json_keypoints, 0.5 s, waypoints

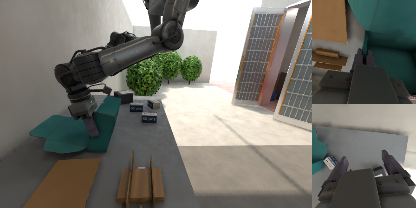R 374 -227 275, 52 3 -85, 5 -100 0, 94. L 404 329 92, -25 6 -97, -22 -98 0, 13. Base. Camera 360 835 362, -32 -89 -32, -94 33 5
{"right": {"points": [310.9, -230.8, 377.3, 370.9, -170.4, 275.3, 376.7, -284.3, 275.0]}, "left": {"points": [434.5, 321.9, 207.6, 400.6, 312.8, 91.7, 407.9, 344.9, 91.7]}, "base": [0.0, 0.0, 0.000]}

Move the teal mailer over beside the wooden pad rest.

{"right": {"points": [311.0, -230.9, 377.4, 371.2, -170.6, 275.4, 376.9, -284.5, 275.2]}, "left": {"points": [307.1, 350.7, 207.9, 343.8, 328.7, 95.0, 349.7, 354.3, 95.0]}}
